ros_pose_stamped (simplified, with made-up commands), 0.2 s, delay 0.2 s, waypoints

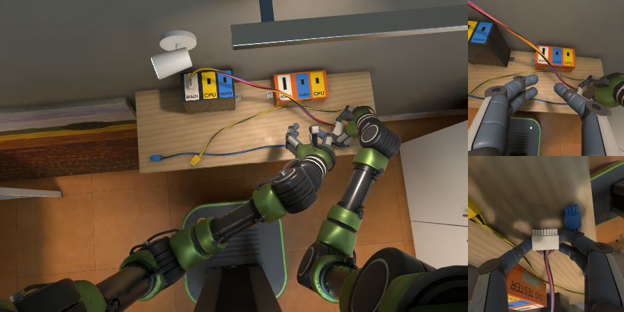R 431 -360 861, 7 26 -96, -93 36 3, 40, tips 0 -30 145, 12 28 147, -12 27 146. L 397 -217 1046, 68 0 -73, 0 -100 0, 25, tips 0 22 146, 12 -20 147, -12 -20 147. Base. Camera 229 -20 1952, 13 -1 -99, -9 -100 0
right_pose: {position: {x: 0.4306, y: -0.3597, z: 0.8608}, orientation: {x: -0.559, y: 0.818, z: 0.088, w: 0.102}}
right_gripper: {position: 0.0395}
right_thumb: {thumb_x: 0.0000, thumb_y: -0.0295, thumb_z: 0.1450}
right_index: {index_x: 0.0115, index_y: 0.0276, index_z: 0.1465}
right_middle: {middle_x: -0.0115, middle_y: 0.0266, middle_z: 0.1465}
left_pose: {position: {x: 0.3967, y: -0.2170, z: 1.0457}, orientation: {x: 0.931, y: -0.001, z: 0.365, w: 0.001}}
left_gripper: {position: 0.0248}
left_thumb: {thumb_x: 0.0000, thumb_y: 0.0215, thumb_z: 0.1455}
left_index: {index_x: 0.0115, index_y: -0.0205, index_z: 0.1466}
left_middle: {middle_x: -0.0115, middle_y: -0.0204, middle_z: 0.1466}
base: {forward: 0.0000, left: 0.0000, turn_left: 0.000}

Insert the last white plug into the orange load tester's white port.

right_pose: {position: {x: 0.4291, y: -0.3599, z: 0.8613}, orientation: {x: -0.560, y: 0.818, z: 0.085, w: 0.101}}
right_gripper: {position: 0.0203}
right_thumb: {thumb_x: 0.0000, thumb_y: -0.0049, thumb_z: 0.1363}
right_index: {index_x: 0.0115, index_y: 0.0087, index_z: 0.1407}
right_middle: {middle_x: -0.0115, middle_y: 0.0085, middle_z: 0.1406}
left_pose: {position: {x: 0.3964, y: -0.2172, z: 1.0454}, orientation: {x: 0.931, y: -0.003, z: 0.365, w: -0.002}}
left_gripper: {position: 0.0253}
left_thumb: {thumb_x: 0.0000, thumb_y: 0.0220, thumb_z: 0.1453}
left_index: {index_x: 0.0115, index_y: -0.0201, index_z: 0.1461}
left_middle: {middle_x: -0.0115, middle_y: -0.0200, middle_z: 0.1461}
base: {forward: 0.0001, left: 0.0003, turn_left: 0.000}
